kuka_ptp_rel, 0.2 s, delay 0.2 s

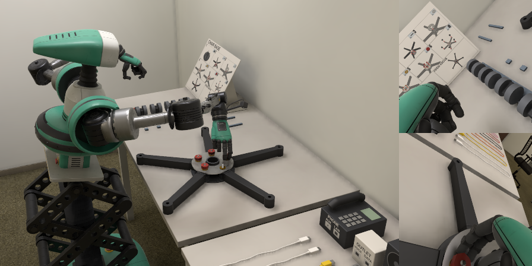R joints 113 25 -111 83 89 -109 160, 546 -181 60, 2 1 -100, -28 -96 -1, 20, tips 14 29 124, 23 66 125, 5 64 124, -10 42 56, -22 41 51. L joints 110 123 -80 124 104 -69 -14, 355 463 182, 2 1 -100, -97 26 -1, 21, tips 17 -22 107, 17 -72 108, 7 -44 75, -9 -40 66, -22 -39 60. Torso joints 166. Base. Camera -86 -1573 954, 31 83 -46, 93 -37 -3

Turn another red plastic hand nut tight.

R: PTP_REL {A1 -0.05, A2 -0.02, A3 0.13, A4 -0.11, A5 0.13, A6 0.09, A7 0.46}
R: GRIP(5.4)
R: SET_thumb({thumb_x -5.0, thumb_y -14.1, thumb_z 5.9})
R: SET_index({index_x 1.0, index_y 6.1, index_z 2.1})
R: SET_middle({middle_x -0.1, middle_y 5.0, middle_z 2.1})
L: PTP_REL {A1 -0.01, A2 -0.04, A3 -0.05, A4 -0.09, A5 0.01, A6 0.02, A7 -0.06}
